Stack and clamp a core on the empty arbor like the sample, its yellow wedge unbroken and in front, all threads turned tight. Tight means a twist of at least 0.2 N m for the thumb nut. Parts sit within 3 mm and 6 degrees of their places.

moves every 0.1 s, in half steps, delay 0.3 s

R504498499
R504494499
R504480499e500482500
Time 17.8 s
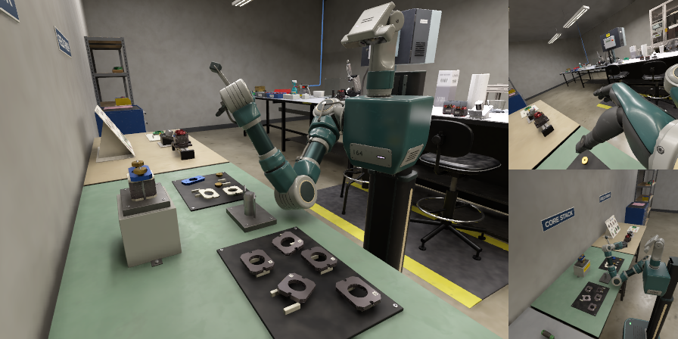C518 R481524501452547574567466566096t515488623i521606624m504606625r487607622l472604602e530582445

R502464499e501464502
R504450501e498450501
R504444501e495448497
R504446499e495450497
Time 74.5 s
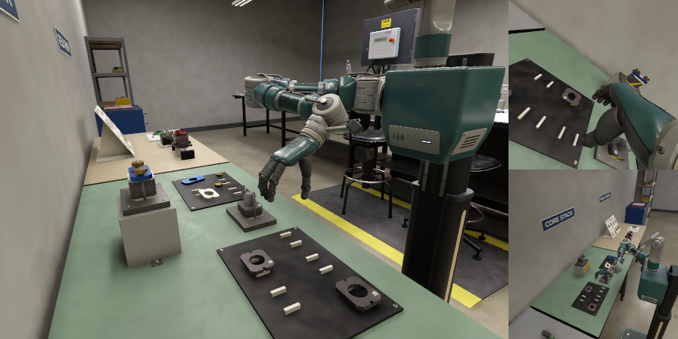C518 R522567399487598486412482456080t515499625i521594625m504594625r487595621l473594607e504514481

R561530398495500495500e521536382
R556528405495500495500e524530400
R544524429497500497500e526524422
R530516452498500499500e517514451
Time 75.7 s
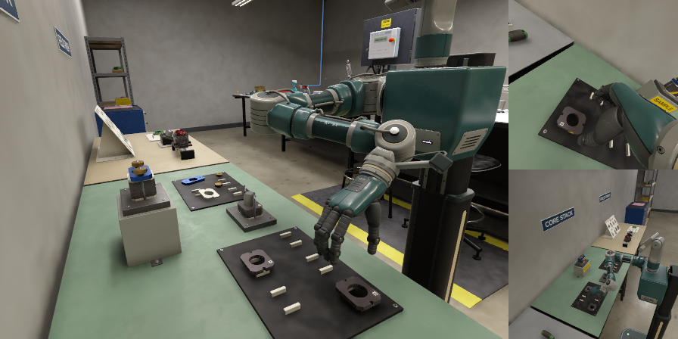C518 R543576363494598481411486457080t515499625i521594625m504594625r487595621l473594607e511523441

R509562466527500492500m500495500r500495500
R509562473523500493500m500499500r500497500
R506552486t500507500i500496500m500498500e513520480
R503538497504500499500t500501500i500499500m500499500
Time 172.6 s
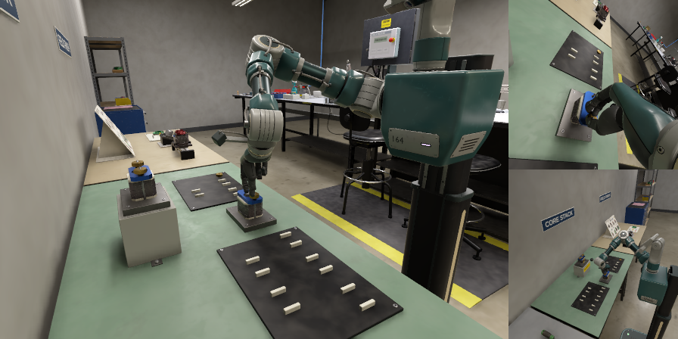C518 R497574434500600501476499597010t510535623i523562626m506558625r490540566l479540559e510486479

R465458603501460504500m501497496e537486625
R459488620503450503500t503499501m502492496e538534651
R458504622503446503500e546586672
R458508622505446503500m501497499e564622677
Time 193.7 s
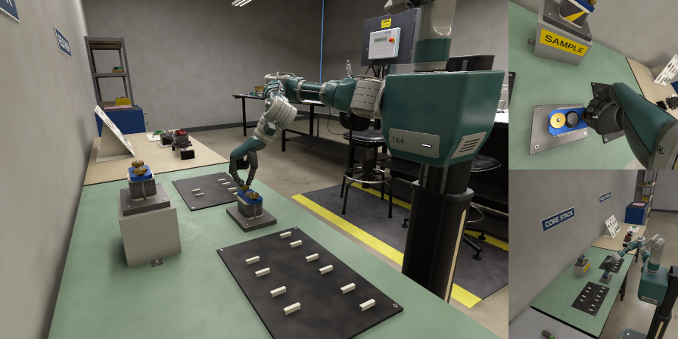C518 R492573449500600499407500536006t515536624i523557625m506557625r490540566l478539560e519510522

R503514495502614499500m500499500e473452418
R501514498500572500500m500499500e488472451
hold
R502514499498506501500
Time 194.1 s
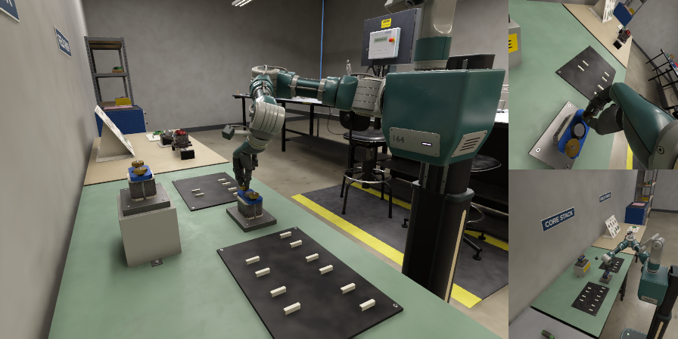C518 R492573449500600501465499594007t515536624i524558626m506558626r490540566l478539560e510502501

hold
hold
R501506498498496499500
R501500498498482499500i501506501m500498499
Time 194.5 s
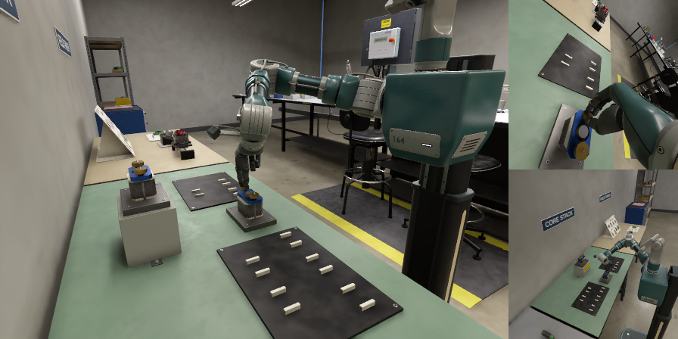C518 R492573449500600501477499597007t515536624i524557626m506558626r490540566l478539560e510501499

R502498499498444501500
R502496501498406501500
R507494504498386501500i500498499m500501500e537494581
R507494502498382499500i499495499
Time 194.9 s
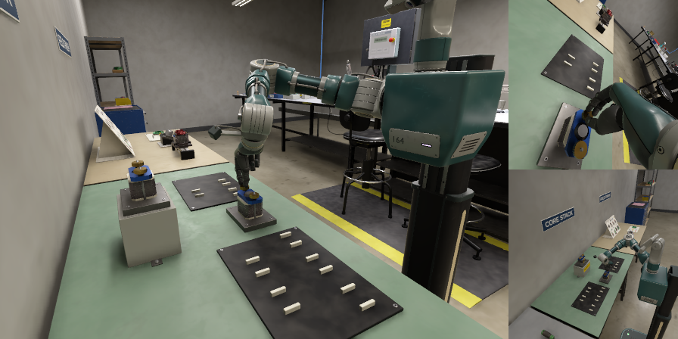C518 R492573448501600501460500592008t515536624i525562626m506557625r490540566l478539560e510501502

R506498500498380499500i499495499
R504500499498380499500e576558624
R502500501496386501500
R501498502496392501500
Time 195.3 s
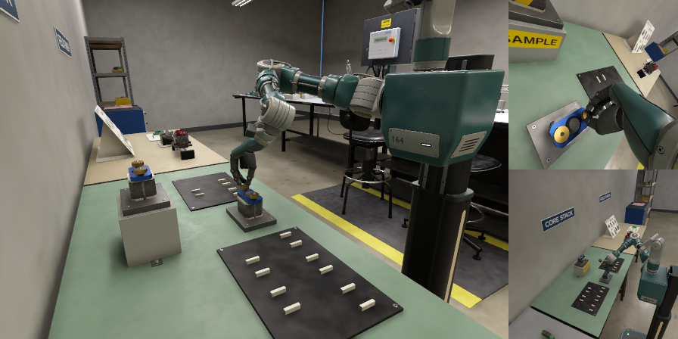C518 R492572449502600501406501534007t515536624i524559626m506557625r490540566l479539560e519502520

R502496499496400501500
R501496498496408501500
R500498500496412501500
R498500501496416501500
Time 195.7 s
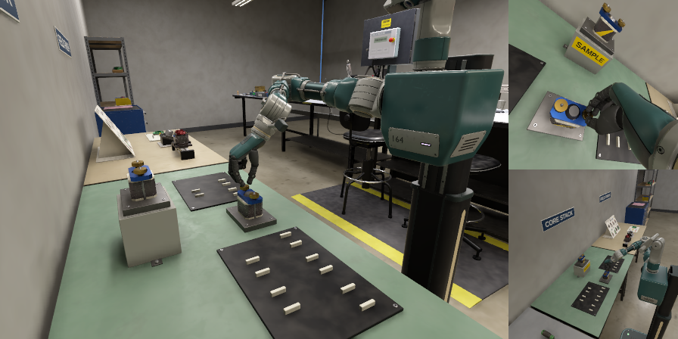C518 R492572450501600501409502459006t515536624i524558625m506557625r490540566l479539560e534513539

R498498501496418499500
R500498500498418499500
R500498500498416499500
R499498498498412501500
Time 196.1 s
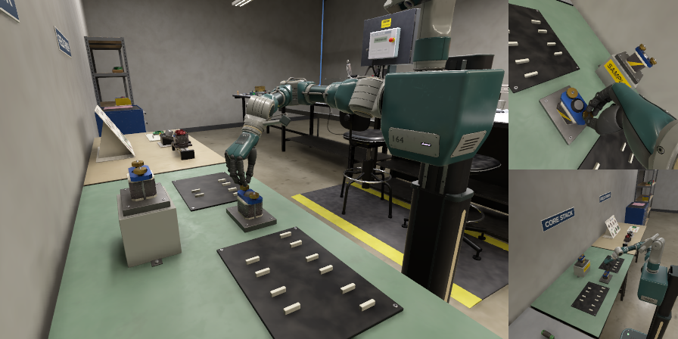C518 R492572450501600501449501414006t515536624i524558625m506557625r490540566l479539560e540516544

R499498498498406501500
R501500498500394500500
R502500499499386498500
R501500498498380499500
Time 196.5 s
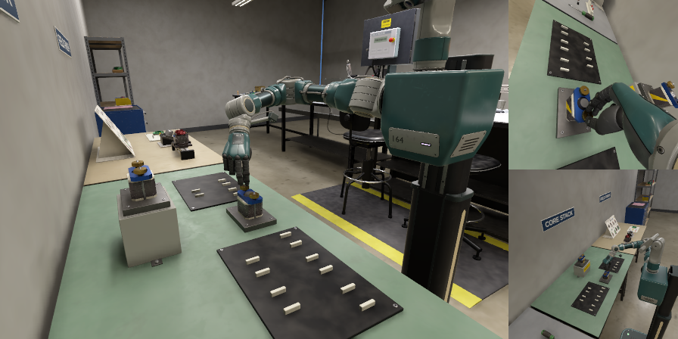C518 R492572450500600501508501400006t515536624i524558625m506557625r490540566l479539560e534514539

R503498497498380499500e429488412
R503498497500380500500
R503498497502380499500e445482407
R503500497502378499500
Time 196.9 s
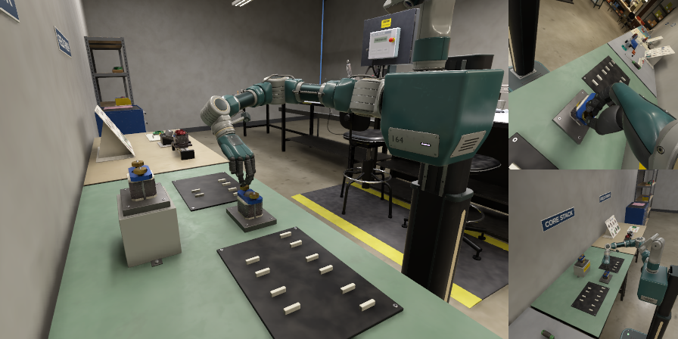C518 R491572450500600499579499438006t515536624i524558625m506557625r490540566l478539560e520512523

R501500498502392499500e467484426
R502506499502426501500
R502510501502462501500
R503512503
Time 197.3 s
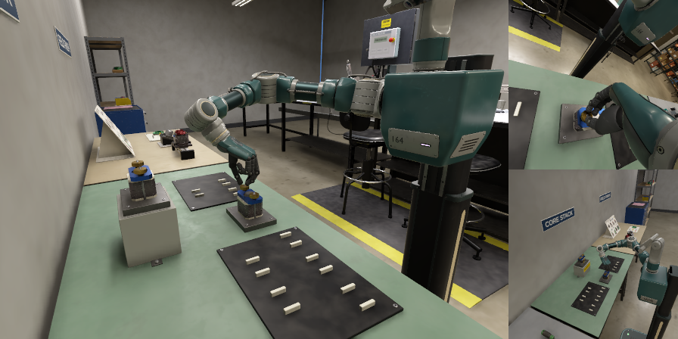C518 R492572449501600499599499516006t515536624i524558625m506557625r490540566l478539560e511509506

R501512502501518502500
R499512502501564502500
R499514502501604502500m500500501
R501514504502622501500i500502501
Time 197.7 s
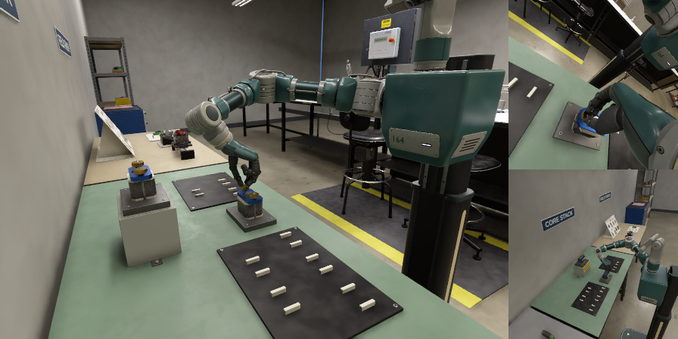C518 R492573449501600500596499528006t515536624i523556625m506557625r490540566l478539560e510509504

R501514504502626501500i500503501e553514591
R501514504502628501500e564510596
R501514504502628501500i501504502e572510594
R504514505502626501500t499501500
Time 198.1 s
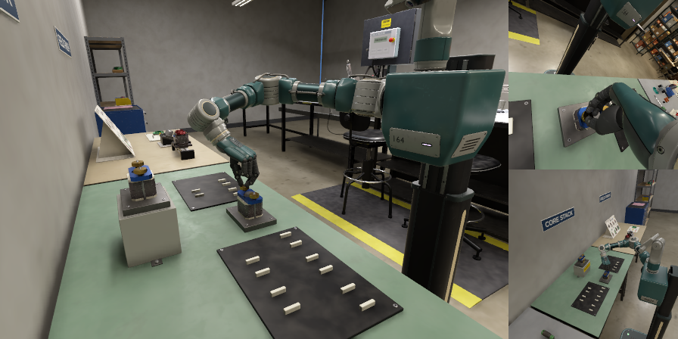C518 R492573449501600500588499453005t515536625i523555625m506557625r490540566l479539560e517512519

R504514505502620501500i501504502
R505514505501608502500
R505514503500596500500i501505501m500500501
R505514503502590499500
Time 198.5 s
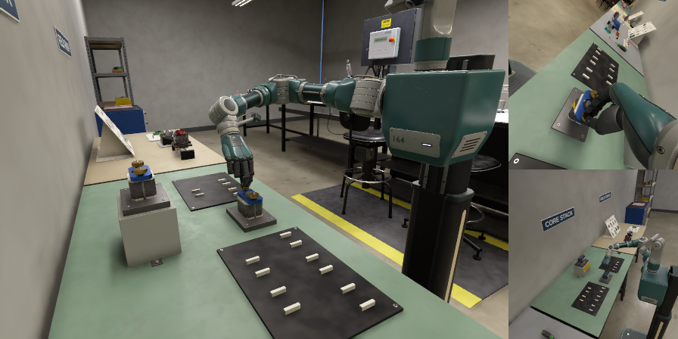C518 R492573449500600500521500402005t515537625i523556625m506558625r490540566l478539560e531514536

R506514500502586499500t500499500i501505501
R506514500502584499500
R506514500501584498500i501505502
R506514500501586498500
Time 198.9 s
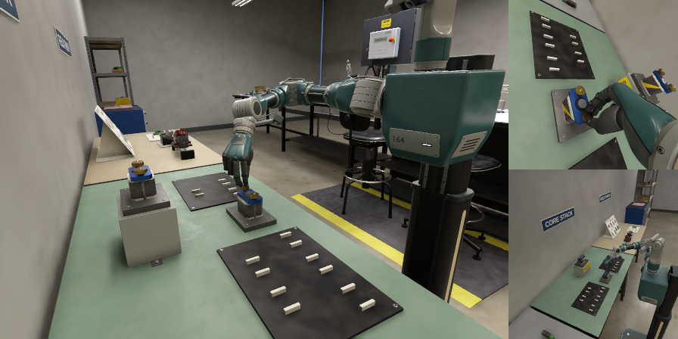C518 R492573450500600500459500409005t515537625i523556625m506557625r490540566l478539560e539517543

R508514498502586499500
R508516498502592499500e451480460
R506516498501602498500i502506501e431476438
R505516496501610498500e417474418
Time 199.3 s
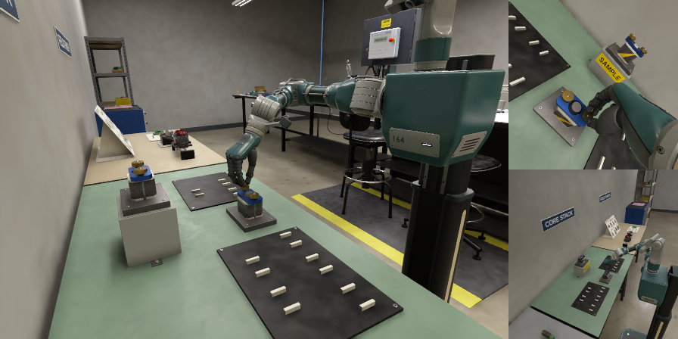C518 R492573450499600500415499447006t514536625i523557626m506558626r490540566l479539560e537517542

R505516496501618498500e411478396
R505514496501622498500e417482388
R505514496501624498500m499500501e429490389
R505514495501624498500e444482397
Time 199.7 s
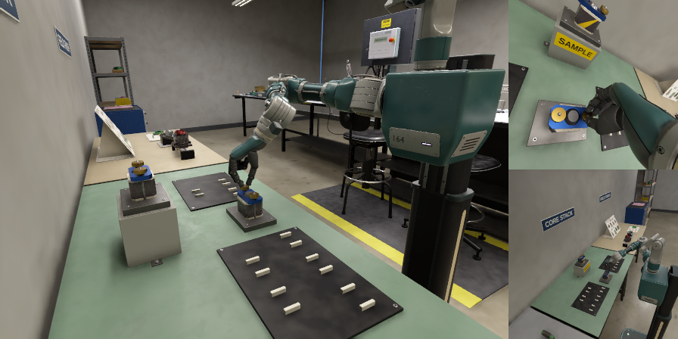C518 R492573449499600499402499519006t514536625i524557625m506557625r490540566l479539560e522511526

R503514495502624499500e459462399
R503514497502608499500i501506502e475462426
R503514497500564500500e489480461
Rm500499501
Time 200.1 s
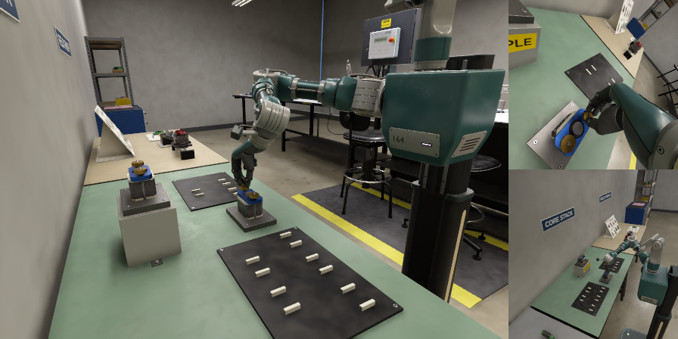C518 R492573449500600500451500587006t514536625i524557625m506558625r490540566l478539560e511505505

hold
R504514499
Rm501499501
R504510499m501499500
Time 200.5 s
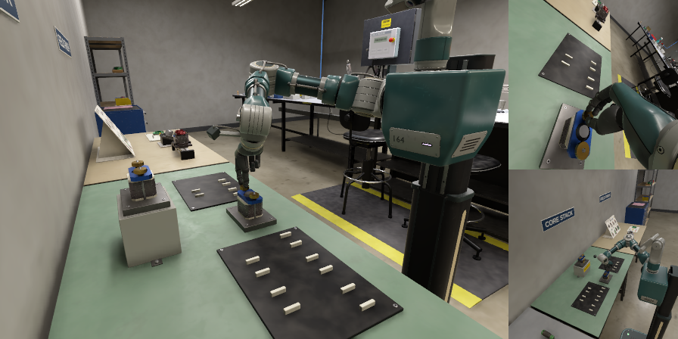C518 R492573449500600501477499597007t514536625i524558625m506557625r490540566l478539560e509502500

R504504499498494501500i501505502
R502498499498472501500
R502496501498432501500
R503496503498400499500i501502501m500501500e529494565
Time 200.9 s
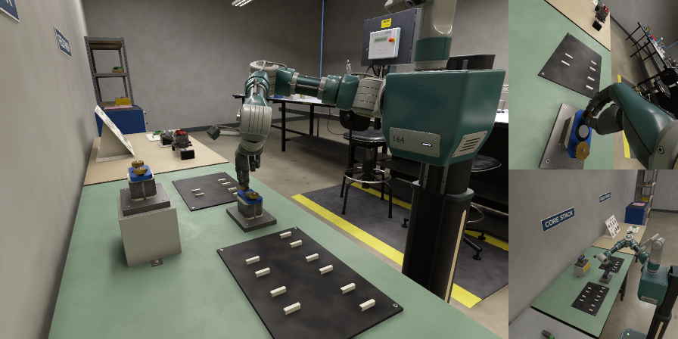C518 R492573448500600501475499597007t514536625i524559626m507557626r490540566l479539560e510502500

R507496502498384499500i499496499
R506496500498380501500i499495498
R506498500498380501500e567526614
R504500501498382501500
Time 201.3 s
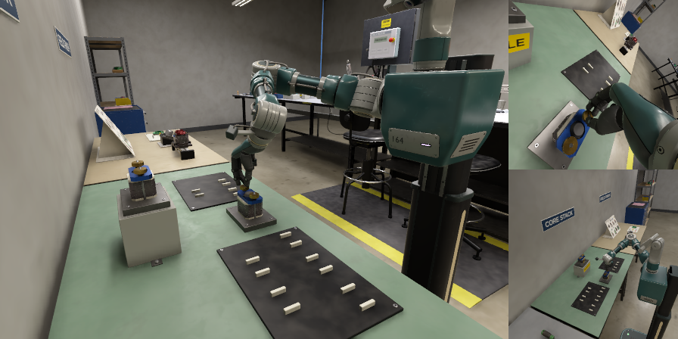C518 R492572449501600500424501565008t514536624i525562627m507557625r490540566l479539560e514501511

R504500499498386501500
R502498499498394501500
R502498499496402501500
R500498500496410499500
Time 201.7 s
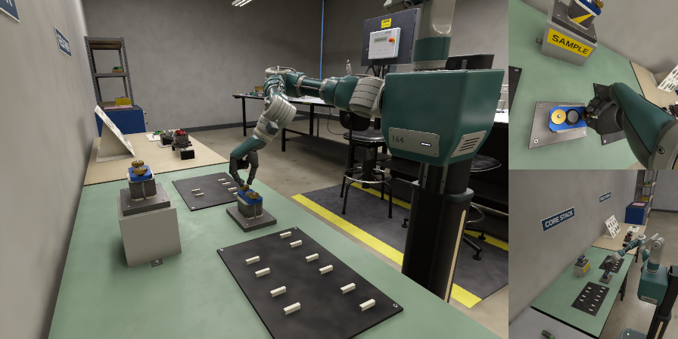C518 R492573449501600501401501488007t515536625i524557625m507557626r490540566l479539560e528508533

R500498500496414499500
R500498500496416499500
R500498500496418499500
R500498500498418501500
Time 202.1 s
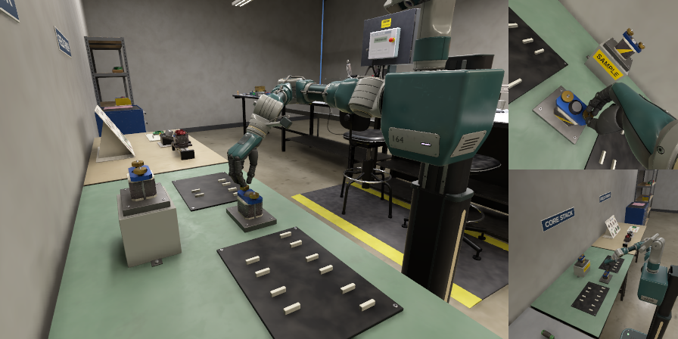C518 R492572450501600502429502429007t515536625i524557625m507557626r490540566l479539560e539515543

R499498498498414501500
R499500498498412501500
R499500498498404499500e452494462
R502500499499392498500
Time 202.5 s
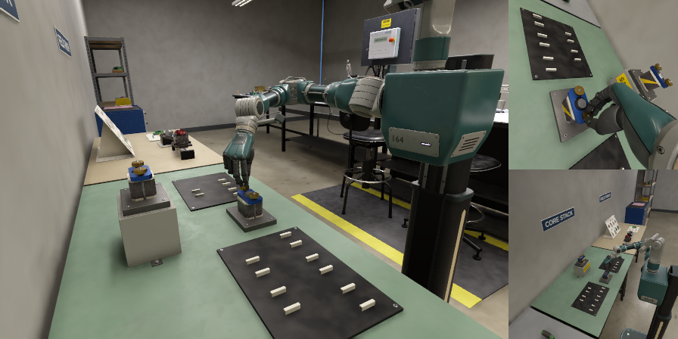C518 R492572450500600501481501402007t515536625i524557625m507557626r490540566l479539560e537515542

R501498498499382498500
R501498498498378501500
R503498497500378500500e431490411
R503500497500380500500
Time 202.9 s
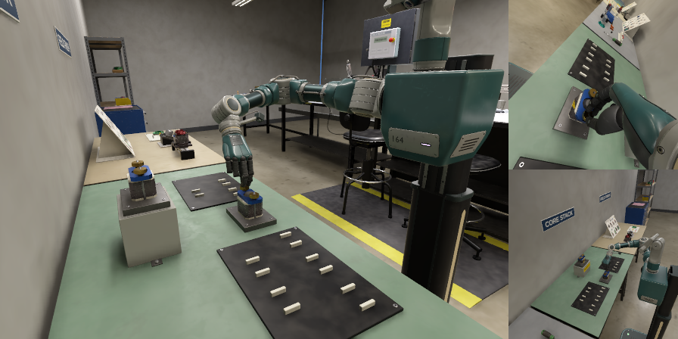C518 R491572450500600501552500414007t515536625i524557625m507557626r490540566l479539560e526513531

R503498497502380499500e447480407
R504500499502380499500
R502500499502402499500e471484433
R502508499502436499500
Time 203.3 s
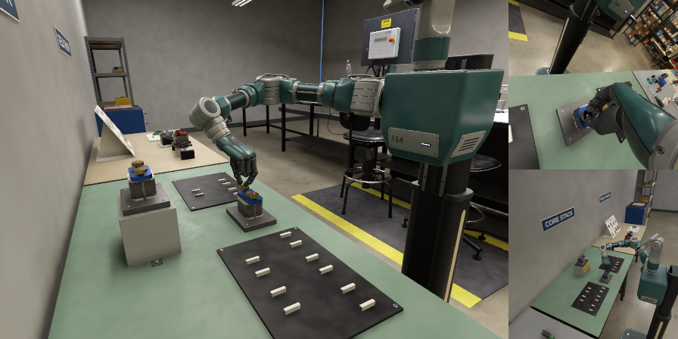C518 R492573449500600499598499482007t515536625i524557625m507557626r490540566l479539560e514511513

R501510502502470501500
R502512501502492501500
R501512502502532501500
R499512502503580503500
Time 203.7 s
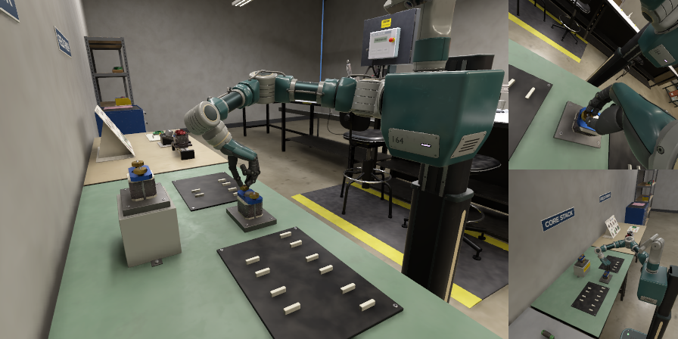C518 R492573449501600500595499532006t515536625i524557625m507557625r490540566l478539560e510509504

R499514504501614504500
R501514504501624504500
R501514504502626501500i500502501e558514596
R501514504502626501500m500501501e566510594
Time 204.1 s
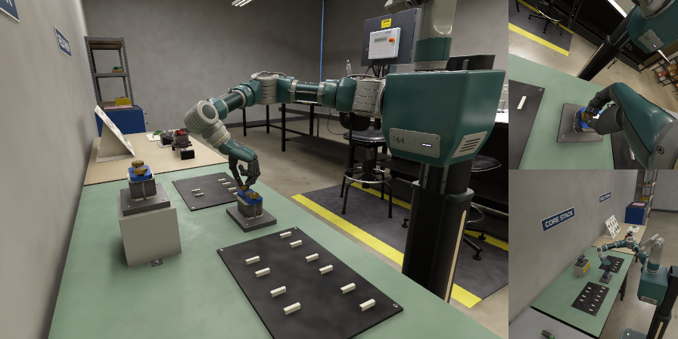C518 R492573449501600500599500488006t515536624i524556625m506557625r490540566l479539560e513511511

R502514506502626501500e574510591
R504514505502626501500i501503502
R504514505501618502500
R505514503501604502500
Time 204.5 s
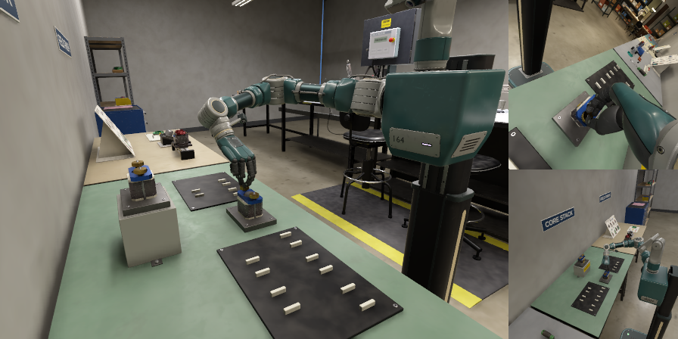C518 R492573449500600500555500416006t515536625i523556625m506557625r490540566l479539560e525513530

R505514503502594499500i501504501
R505516503502588499500
R504516501502584499500i500505501
R506514500502584499500m499500501
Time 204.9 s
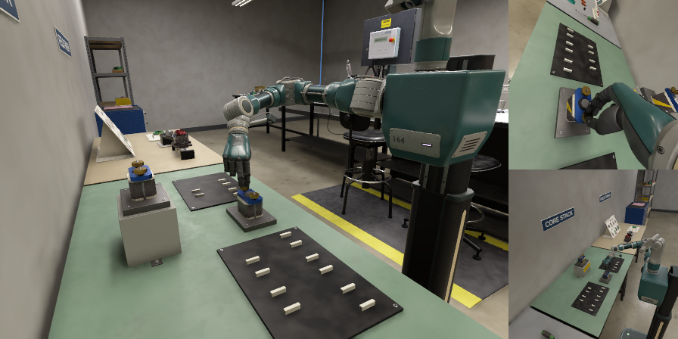C518 R492573449500600500483500402006t515536625i524556625m507559625r490540566l479539560e537516541

R506514500502584499500m499500501
R506514500502586499500
R506514500501588498500m500499501
R506516498501596498500i501505502e446472455
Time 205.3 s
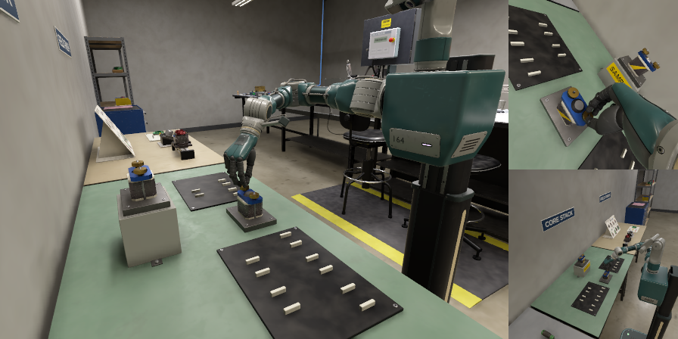C518 R492573449500600500431500427007t515536625i523557625m506558625r490540566l479539560e539517543

R506516498503604497500e425462432
R506514498504612499500i502505502e413462412
R505516496504618499500i502505501e411472396
R505516496502624499500m501499500e419482388
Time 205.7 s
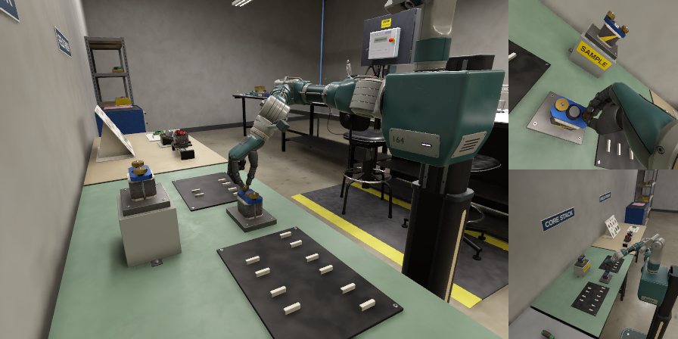C518 R492573449500600499401500485006t515536625i523557626m506558626r490540566l479539560e529512535

R505516496502626499500e434492390
R505514496502624499500i502506501e450484398
R505514495502624499500e464468410
R503514495500596500500i501506502e480468435
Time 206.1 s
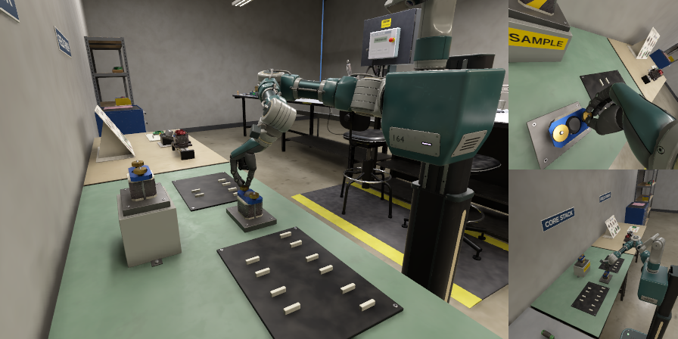C518 R492573449499600500423500564006t515536625i524556625m507557625r490540566l479539560e514508513

R503512495498548501500i501506502
R501512498498514501500
Rm499498500
hold
